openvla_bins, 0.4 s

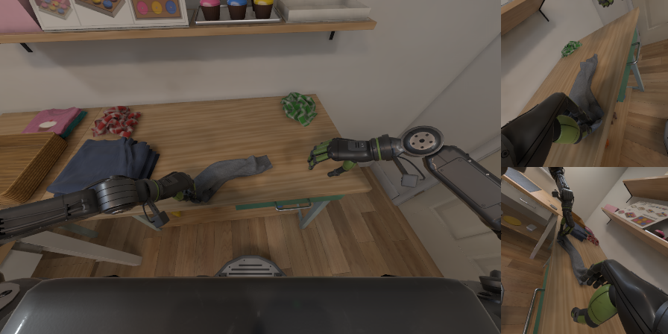R 221 7 518, -29 48 83, -91 -40 -9, 52, tips 15 13 124, 21 80 125, 4 81 126, -12 81 122, -28 82 109. L -201 100 561, 4 53 85, -60 69 -41, 0, tips 15 -42 125, 22 -53 126, 2 -49 127, -13 -47 122, -27 -49 109. Base. Head 0 54. Camera 1420, 0 -58 -81

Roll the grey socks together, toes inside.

128 128 128 128 128 128 138 128 128 128 128 128 128 128 128 128 128 128 128 128 128 128 135 119 127 109 119 140 0 128 128 128 128 128 128 128 128 128 128 128 128 128 128 128 128 128 128 128 128
